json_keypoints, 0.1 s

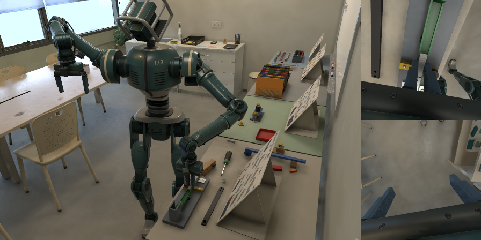R 390 -253 483, 0 0 -100, 0 100 0, 110. L 442 262 68, 2 4 -100, -23 -97 -4, 12. Base. Camera 1439 435 925, -87 -18 -46, -19 98 -3
{"right": {"points": [389.9, -253.5, 603.0, 389.8, -318.4, 483.0, 389.9, -188.4, 483.1]}, "left": {"points": [439.3, 257.5, 187.9, 438.0, 246.7, 67.3, 445.5, 278.0, 68.7]}, "base": [0.0, 0.0, 0.000]}

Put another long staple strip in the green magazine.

{"right": {"points": [389.8, -253.4, 603.1, 389.7, -318.3, 483.0, 389.7, -188.3, 483.2]}, "left": {"points": [438.3, 262.6, 187.1, 436.8, 250.3, 67.0, 443.1, 276.7, 67.3]}, "base": [-0.1, 0.0, 0.000]}
